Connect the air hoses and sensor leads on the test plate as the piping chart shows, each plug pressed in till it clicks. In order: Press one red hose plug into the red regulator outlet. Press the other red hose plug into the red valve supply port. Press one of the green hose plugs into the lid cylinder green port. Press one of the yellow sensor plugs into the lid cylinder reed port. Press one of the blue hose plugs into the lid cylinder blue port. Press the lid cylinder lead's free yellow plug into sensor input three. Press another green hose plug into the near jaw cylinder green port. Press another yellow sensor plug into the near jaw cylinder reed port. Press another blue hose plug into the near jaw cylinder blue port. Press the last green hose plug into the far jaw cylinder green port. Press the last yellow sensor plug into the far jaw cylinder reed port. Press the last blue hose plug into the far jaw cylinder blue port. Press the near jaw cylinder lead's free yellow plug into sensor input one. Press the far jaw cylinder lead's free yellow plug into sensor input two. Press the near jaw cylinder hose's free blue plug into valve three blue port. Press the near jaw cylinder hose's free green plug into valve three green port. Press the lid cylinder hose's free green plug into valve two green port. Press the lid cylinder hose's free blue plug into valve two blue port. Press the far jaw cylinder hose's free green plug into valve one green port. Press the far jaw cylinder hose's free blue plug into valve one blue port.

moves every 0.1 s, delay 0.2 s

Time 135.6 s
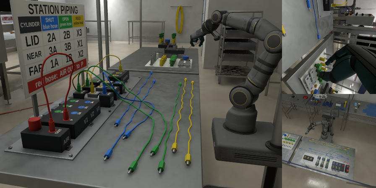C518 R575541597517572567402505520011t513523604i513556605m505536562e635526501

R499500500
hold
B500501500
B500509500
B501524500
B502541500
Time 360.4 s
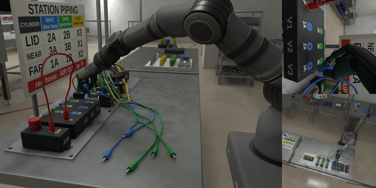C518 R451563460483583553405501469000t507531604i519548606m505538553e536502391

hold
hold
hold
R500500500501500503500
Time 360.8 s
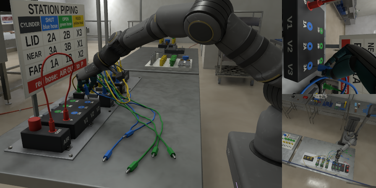C518 R451563460483583553405501469002t509530605i513550606m505538553e536502391

R501501500503500506500t504515495i502486495
R501501499504500509500
R502501499505500510500
R502502499505499510500
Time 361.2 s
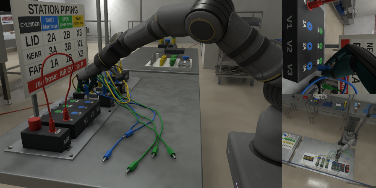C518 R451563460481582554405498469002t510530605i513550606m505538553e536501391

R502502499505500509500
R502502499505500508500
R502502499504500507500
R501501500503500505500
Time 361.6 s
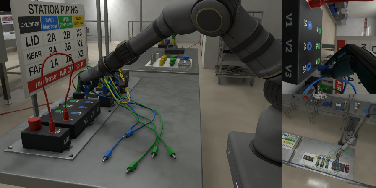C518 R451563459471576559406489468002t510530605i513550606m505538553e540497392

hold
hold
hold
R501503501
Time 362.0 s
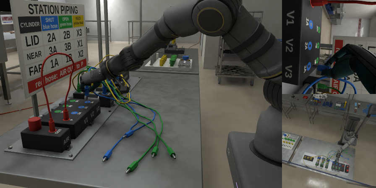C518 R452564459467571562407484468002t510530605i513550606m505538553e539497390

R502507502
R502510502
R501510501
hold
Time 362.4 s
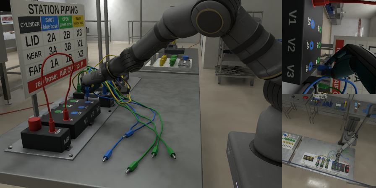C518 R452565460467571562407484468002t510530605i513550606m505538553e539498390

hold
R500501501
hold
Rt504516495i503485495
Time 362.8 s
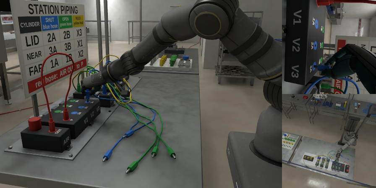C518 R452567460466571562407484468002t510530605i513550606m505538553e538499390

Rt504520493i503481493
R500501501500500499500t506527488i505474488
R500501501501500498500t506530485i506471485
R499501500t506527487i505473487
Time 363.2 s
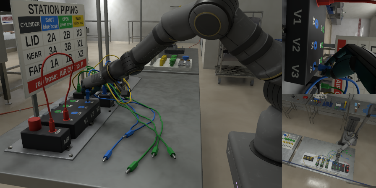C518 R452567460466571562407484468001t510530605i513551606m505538553e538499390

R499502500501500497500t506530486i506471485
R500502501501500497500t507532483i506468482
R500502501501500497500t507533482i506467481
R501502501501500497500
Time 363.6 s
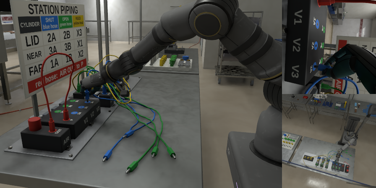C518 R452567460468571562406486468000t509531605i513551606m505538553e538499390

R501504501
R502507503
R503512504
R503515505
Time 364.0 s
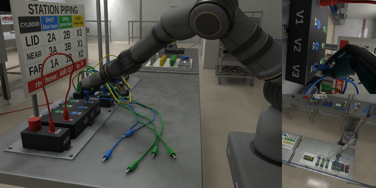C518 R452568459470572563406489467000t509532604i513551606m505538553e538499390

R504515505
R503513504
R503512505
R503511505
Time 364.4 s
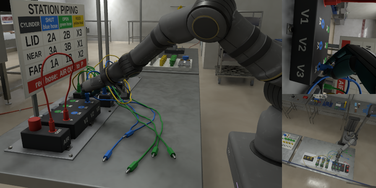C518 R452570460469571563406489467000t506534603i513552606m505538553e537500390

hold
R503510505500501497500
hold
hold
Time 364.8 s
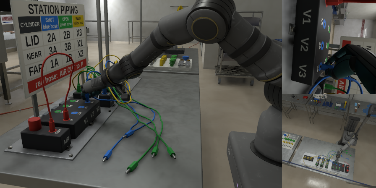C518 R452571460469571563406488467000t504535603i513553607m505538553e536501390

hold
R503509504i507463479
Rt513530484i508462479
R503510504e496506498
Re495507497
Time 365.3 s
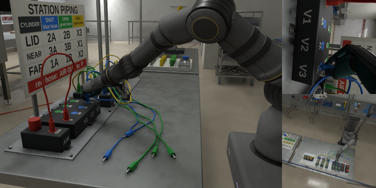C518 R453571460470571563406489467000t504536602i513553607m505538553e536501390

hold
hold
hold
hold
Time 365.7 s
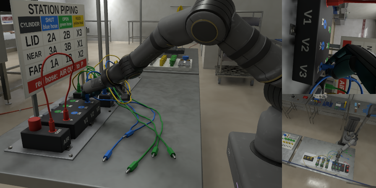C518 R453571460470571563406489467000t504536602i512554607m505538553e536502389

R503510504
R503511504
R503512504
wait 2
R501504502
R500499501
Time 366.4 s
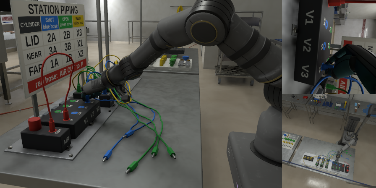C518 R453572460470571563406489467000t504536602i512554607m505538553e535502389

R500498501
R501497501500500499500
hold
hold
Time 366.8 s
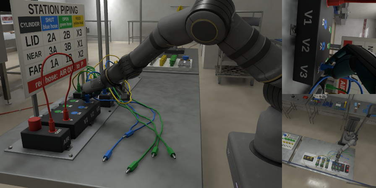C518 R453572459471572563406490468000t505535603i513553607m505538553e536502389

hold
R500499500t510528485i507465481
Rt508514494i503479491m500499503
R499500499t507495500i500497497m500500505
R498500499t507489501i500504499m500499506
R499496496t507489501
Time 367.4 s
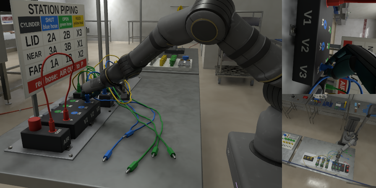C518 R452571459471572563406490468000t506533604i513552606m505537554e536501389

R501490493t504490501i500504500m500500502
R505479487t501497500i500502500m500500502
R508468483m500500502
R512456479497501500500i500499500
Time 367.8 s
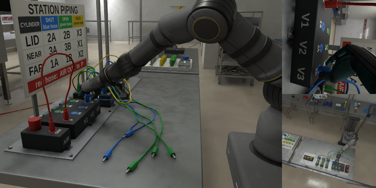C518 R452570458471572563406490468012t513522605i513556605m505536559e537501388

R516452478493502499500t499501500i500499500m500500502
R520463479487503498500
R523478482482504498500
R524494485478504497500
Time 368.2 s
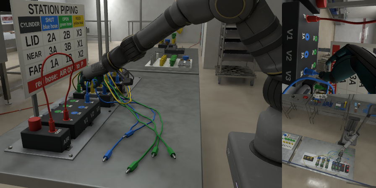C518 R457555450472575560405489469012t513522604i513556605m505536562e547490386

R524501487476505497500
R524504489476505497500
R524504488476505497500
R524504489477505497500
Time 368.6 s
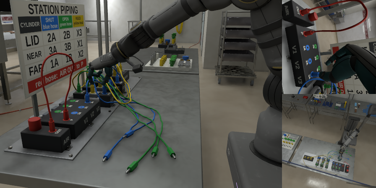C518 R465553444477588541404485478011t513522604i513556605m505536562e556484387

R523504488477505497500
R524505489477505497500
R524505488476505497500
R525505489476505497500
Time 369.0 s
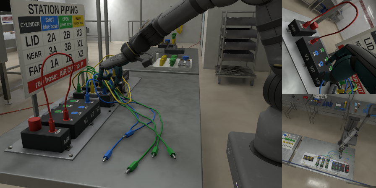C518 R474554439482597516402484488011t513522604i513556605m505536562e560482388

R524505488477505497500e504498503
R525506488477505497500
R525507487477505497500
R526508487476505498500
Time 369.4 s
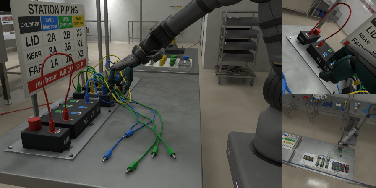C518 R483556434485598489401485499011t513522604i513556605m505536562e563481390

R527508487476505498500
R528509486477504498500
R528509486477504497500
R528510485477504497500
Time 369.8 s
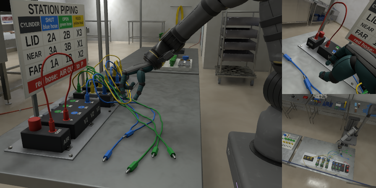C518 R491558429486593465401488508011t513522604i513556605m505536562e564480392

R529511485477505497500
R529512484477505497500
R529513484477505497500
R527520485478504497500
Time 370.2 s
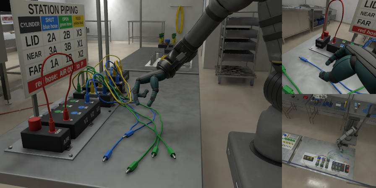C518 R502562422486578439402496517011t513522604i513556605m505536562e565480394

R524528487481504498500
R517533491487502498500
R509531495493501499500e468521512
R503521499
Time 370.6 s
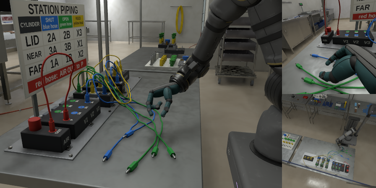C518 R512569416484561422403504522011t513522604i513556605m505536562e560483397

hold
R500502501500500500500
hold
hold
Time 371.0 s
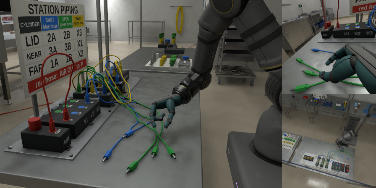C518 R513576415485558420403505522011t513522604i513556605m505536562e551488401

R497504491
R494508481t500506499i500494499m500500499
R492512471499501500500t500501500i500499500m500501500
R491515468
R492518470499502499500m500500501
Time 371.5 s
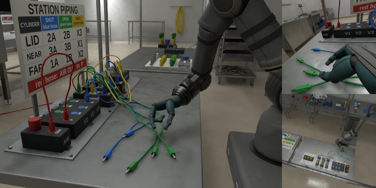C518 R513576414484558420403505523011t513522604i513556605m505536562e551488400

R493520475
R495520484500501500500
R497518491
R499512497
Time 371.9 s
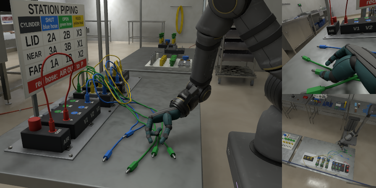C518 R510582403483557420403506524010t513524604i513555605m505537562e549489397

hold
R500504498
Ri498502500
hold
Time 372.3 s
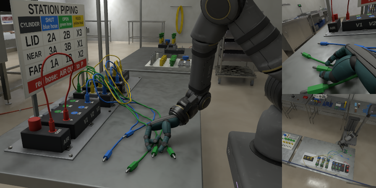C518 R509587400482557420403504525009t513523604i514554605m505537563e546492398

Rt500503500i498500501
Rt500505500i499498501
Rt500505500
Rt500505500i500495500
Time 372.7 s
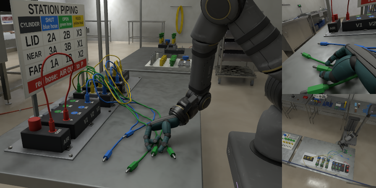C518 R509587400482557420403504525009t513523604i514554605m505537563e546492398

Rt500501499i499498499
Rt501510497i501489497m500500498
R501503497t502519493i503480492m500500497
Rt502524490i503475489
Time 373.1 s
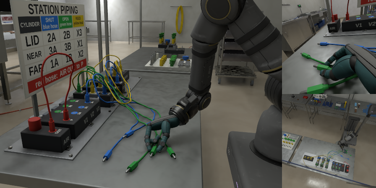C518 R509587401482557420403504525005t513527605i514552606m505537563e546492398

Rm500500497
Ri499478490m500500497
R500500500t502521491
R500490502m500500497
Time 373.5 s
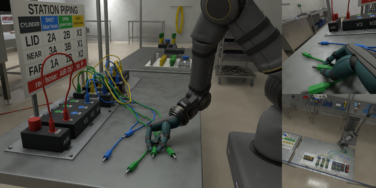C518 R509587400482557420403505525001t513530604i517550605m505537559e546492397

R499478505502500499500
R493467511507500498500
R487464515513499497500t502516493m500500498
R480467519518499496500i502485492m500500498
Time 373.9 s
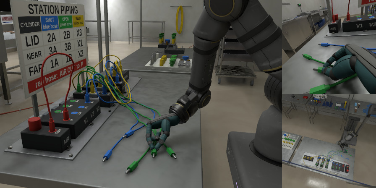C518 R509584400483558420403505524000t513536602i515543603m505537556e549489397

R477472521521499495500t501495503i498504502m500500507
R475477521522499495500t501498503i499501502
R475479521523499495500t501500502
R475479521523499495500t500503500i500497500
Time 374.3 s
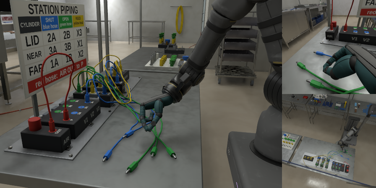C518 R503573406487572432403505524000t512536603i514544604m506536556e564480393

R476480520523499495500t501510496i501490496m500500499
R483486514516500497500t502518492i503481491m500500497
R491493507t502516494i503484493
Rt501507498i501493498m500500497
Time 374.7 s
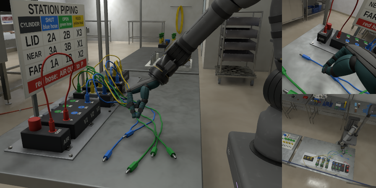C518 R495566414493589454403504524000t512535604i514544606m506537562e572478391

Rt502502499i500498499m500500497
hold
R503498501497500500500t502500499i501500499m500500499
R508495501493500501500t501493500i500506501m500500503
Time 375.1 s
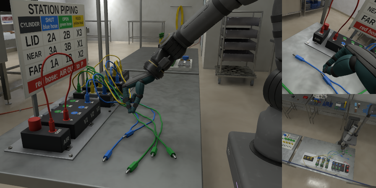C518 R493565416493592461403504525000t511536604i514544606m506537558e573478391

R515492502488501503500t501487500i499512500m500500505
R520491501484501504500t500487500i498512500m500500505
R524491501481501504500
R526493501479500504500t500496500
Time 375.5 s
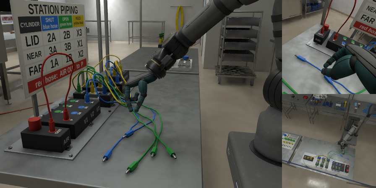C518 R495563416492589455403504525000t513530604i514549606m506537559e574477392

R528500502479500505500t500499500
R529509502479500505500
R526522501481501505500
R523534501483501504500
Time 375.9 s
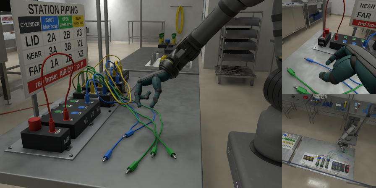C518 R504560416487575435403505524013t512521604i513557605m506537562e574477394

R515539501489501502500
R509536501494500501500
R503524500
Rt500501500
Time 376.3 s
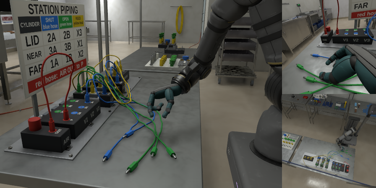C518 R512568416483561422403504525013t512521604i513557605m506537562e558484399

hold
hold
R497503491499500500500
R494507482498500500500
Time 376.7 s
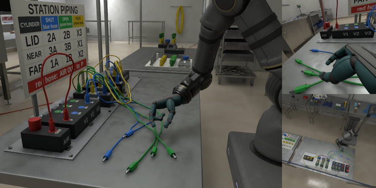C518 R513576416483558420403505524012t512522604i513557605m506537562e553488401

R491510472e494502490
R490512468498499500500
R491514468498499500500
R493516471498499500500
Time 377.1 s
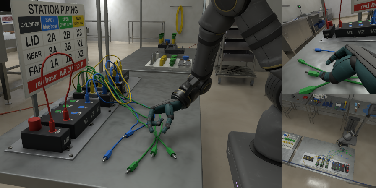C518 R511578409483557419403505524012t512522604i513557605m506537562e552488400

R497516480498500500500
R501515488
R505511496
R506507499
